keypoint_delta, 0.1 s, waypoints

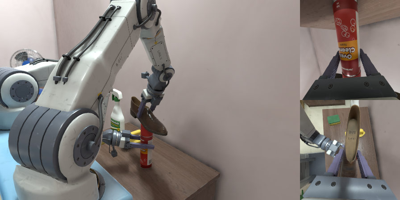R -12 341 849, -26 86 43, 86 0 51, 43. L 18 479 843, 98 17 11, -11 0 99, 56. Camera 1377, 1 31 95, 100 -3 0

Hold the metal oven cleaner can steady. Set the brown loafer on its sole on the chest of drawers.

R508471501509501505493501495 L499499500500501496499502505
